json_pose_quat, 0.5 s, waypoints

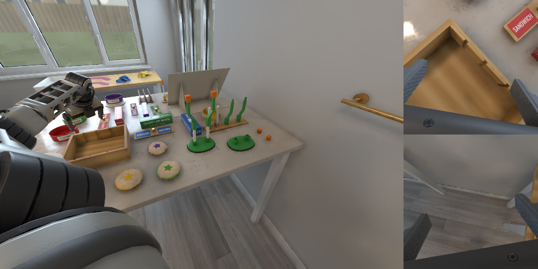R 441 -268 1234, 57 0 -82, 0 -100 0, 110. L 177 819 1025, -10 47 -88, 98 20 0, 110. Base. Head 43 36. Camera 105 60 1363, 60 55 -58, 68 -73 0
{"right": {"position": [0.441, -0.268, 1.234], "rotation": [0.000, 0.954, -0.001, 0.299], "gripper": 0.110}, "left": {"position": [0.177, 0.819, 1.025], "rotation": [0.193, -0.613, -0.750, -0.158], "gripper": 0.110}, "base": [0.000, 0.000, 0.000], "head": [0.750, 0.620]}

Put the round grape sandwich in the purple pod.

{"right": {"position": [0.441, -0.268, 1.235], "rotation": [-0.001, 0.954, 0.004, 0.300]}, "left": {"rotation": [0.194, -0.613, -0.750, -0.156]}, "base": [0.062, 0.003, 0.107]}
